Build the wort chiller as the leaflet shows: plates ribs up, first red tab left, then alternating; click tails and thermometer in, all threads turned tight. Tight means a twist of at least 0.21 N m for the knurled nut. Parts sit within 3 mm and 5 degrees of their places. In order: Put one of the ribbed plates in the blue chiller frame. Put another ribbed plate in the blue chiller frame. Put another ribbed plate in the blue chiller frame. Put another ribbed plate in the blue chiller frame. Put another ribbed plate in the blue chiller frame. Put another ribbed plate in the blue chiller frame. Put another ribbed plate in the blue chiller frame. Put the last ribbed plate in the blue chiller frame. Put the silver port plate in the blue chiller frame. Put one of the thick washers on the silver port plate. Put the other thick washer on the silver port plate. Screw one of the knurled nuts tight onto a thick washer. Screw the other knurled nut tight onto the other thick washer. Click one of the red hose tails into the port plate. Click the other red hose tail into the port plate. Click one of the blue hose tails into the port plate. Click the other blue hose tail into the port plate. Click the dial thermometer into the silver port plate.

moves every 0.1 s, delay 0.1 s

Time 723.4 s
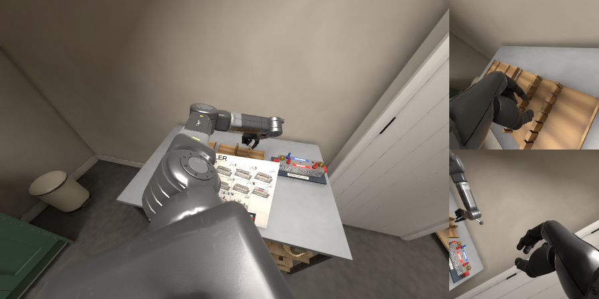C544 R614528272514574565459444572014t515532624i524561626m506562625r490540566l479539560e602540157 L529641404497600502570504429010t515471624i516435625m507457574r490460566l478461560e478572363 E567544

L430504512500487499500
L430504512500487500500
L431503511499487500500
L431503511499487499500
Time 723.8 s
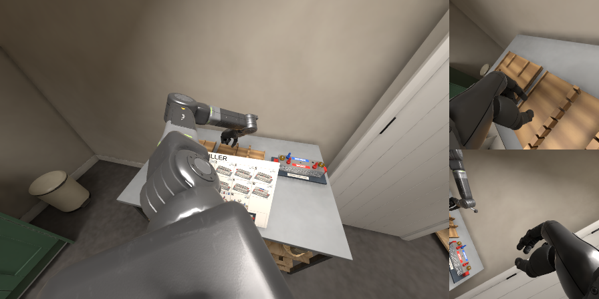C544 R614528272514574565459444572014t515532624i524561626m506562625r490540566l479539560e602540157 L501643410498600501582502443010t515471624i516435625m507457574r490460566l478461560e461563362 E567544

L430504512500487499500
L431504512500487499500
L432504511499487499500
L435506511499487499500
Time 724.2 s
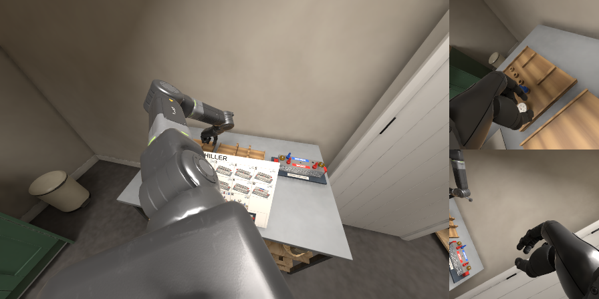C544 R614528272514574565459444572014t515532624i524561626m506561625r490540566l479539560e602540157 L473646415500600500591500459010t515471624i516435625m507457574r490460566l478461560e451552360 E567544

L443509510500489500500
L461514506500493500500
L482517502500497500500
L496513500
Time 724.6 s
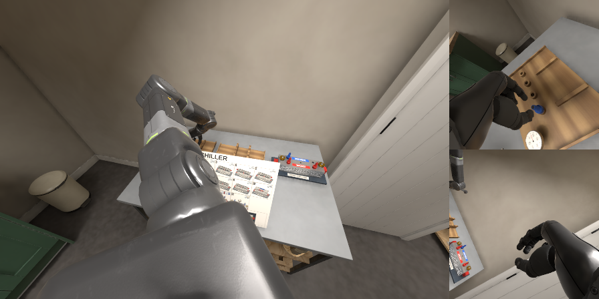C544 R614528272514574565459444572014t515532624i524561626m506562625r490540566l479539560e603540156 L453651418501600500596499471010t515471624i516435625m507457574r490460566l478461560e449549359 E567544

hold
L500499499
hold
hold
